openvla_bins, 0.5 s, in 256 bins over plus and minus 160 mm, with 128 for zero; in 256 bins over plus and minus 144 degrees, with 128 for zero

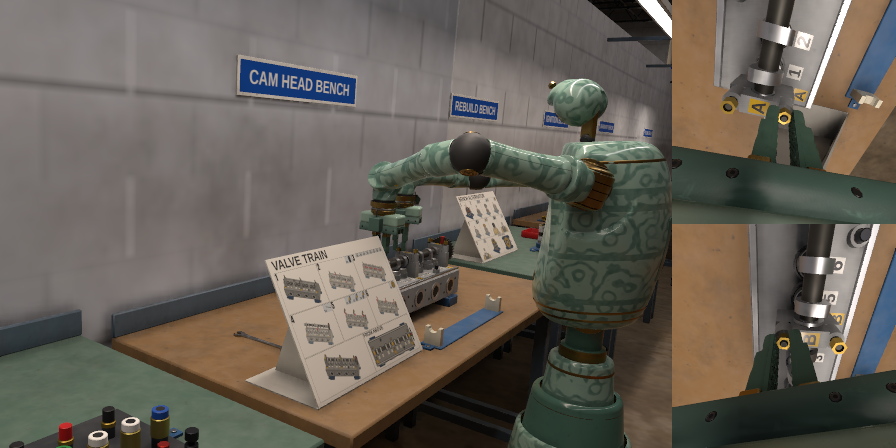R 187 65 1779, -6 99 16, 94 11 -31, 13. L 114 91 1587, -6 98 16, 82 15 -55, 13. Base. Camera 534, 6 -99 -16

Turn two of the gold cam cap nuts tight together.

128 128 128 128 128 128 65 127 128 128 128 128 128 64 128 128 128
